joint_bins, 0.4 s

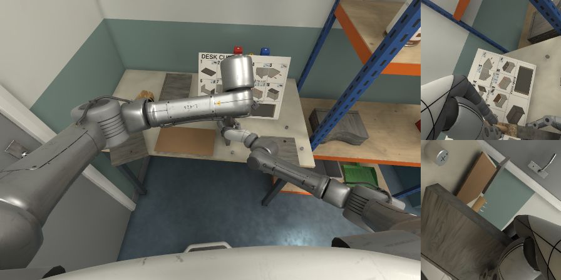R joints 18 34 -52 89 58 16 -111, 678 -129 929, 100 8 0, -8 100 0, 11, tips 16 34 134, 25 61 135, 6 62 135, -11 61 131. L joints 63 12 -70 96 22 -82 39, 634 -140 1095, 28 26 -92, -71 71 -2, 0, tips 17 -41 134, 17 -61 136, 7 -47 73, -11 -45 65. Torso joints 899. Base. Head -5 56. Camera 127 -8 1585, 56 -5 -83, -9 -100 0

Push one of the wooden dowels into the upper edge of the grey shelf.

128 128 128 128 128 128 128 1 128 128 128 128 128 128 128 128 128 128 128 128 127 128 127 127 127 129 128 0 128 128 128 128 128 128 128 128 128 128 128 128 128 128 128 128 128 128
